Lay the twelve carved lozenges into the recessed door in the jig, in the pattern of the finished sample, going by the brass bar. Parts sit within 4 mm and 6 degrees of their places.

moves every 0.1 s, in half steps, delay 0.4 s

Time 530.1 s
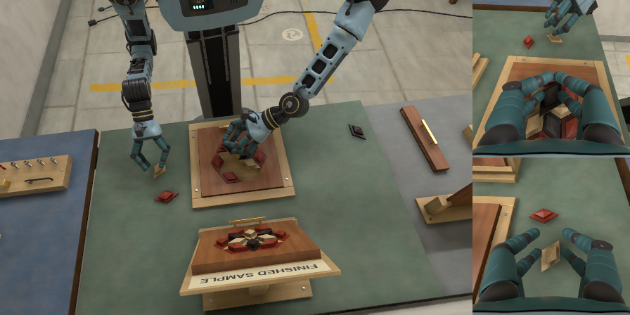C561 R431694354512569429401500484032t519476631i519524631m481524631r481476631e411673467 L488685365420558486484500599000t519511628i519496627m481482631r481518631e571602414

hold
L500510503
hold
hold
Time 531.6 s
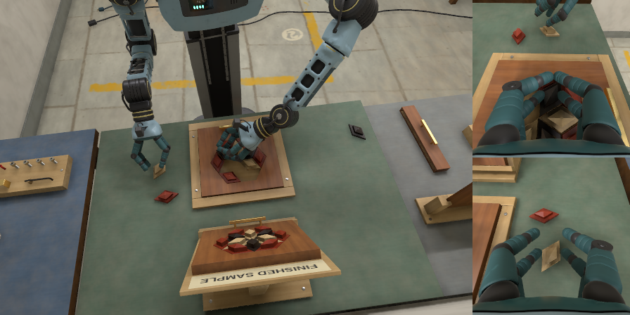C561 R431694354512569429401500484032t519476631i519524631m481524631r481476631e411673467 L484695365420559489487501599000t519511628i519496627m481482631r481518631e567610412

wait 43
R500510503 L498502501495502494500
R498520504 L496504501492504489500
R498530504 L495506504490504493500
R498534504 L496506505490502500500
R500530503 L501506504
R502522503t500505500i500495500m500495500r500505500 L502506503495500504500
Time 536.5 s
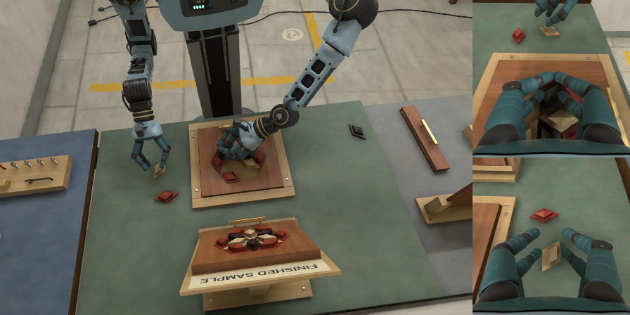C561 R431694354512569429401500484032t519476631i519524631m481524631r481476631e411673467 L484695365420559489487501599000t519511628i519496627m481482631r481518631e567609412

R501514502i500491500 L505504504
Rt500505500i500496500 L505502504
Rt500505500i500496500m500495500r500505500 L505500504500500500500
Rt500505500i500497500m500495500r500505500 L501500502503500498500
